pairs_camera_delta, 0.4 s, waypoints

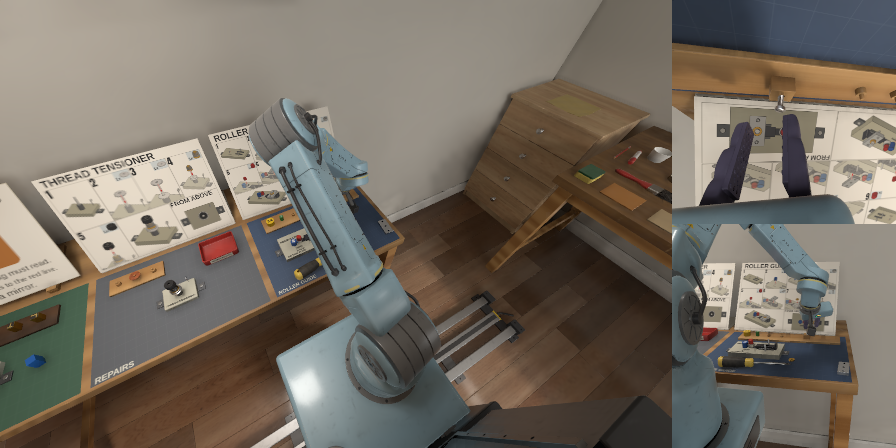R -18 -110 918, -36 21 91, -64 66 -40, 29. Camera 714, 0 -62 -78

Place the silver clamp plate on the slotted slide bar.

position x=+70 y=+33 z=-39 rotation rx=-0.7 ry=+6.6 rz=-26.1 grip=+43
